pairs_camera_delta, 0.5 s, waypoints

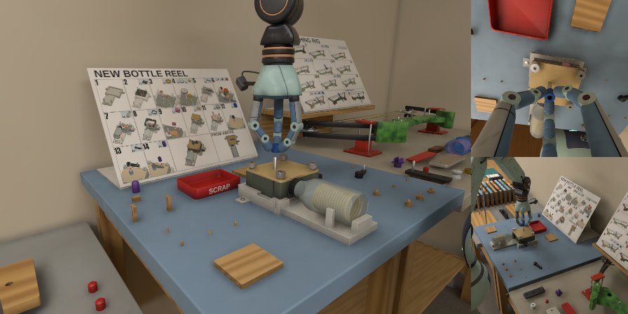R 79 -26 590, 1 96 26, 96 -8 28, 14, tips 0 -14 146, 13 8 146, -14 7 146. Base. Camera 243, -1 -97 -26

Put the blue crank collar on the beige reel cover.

position x=-1 y=+14 z=+4 grip=-14 thumb thumb_x=+0 thumb_y=+3 thumb_z=-1 index index_x=-3 index_y=-2 index_z=-1 middle middle_x=+4 middle_y=-3 middle_z=-2
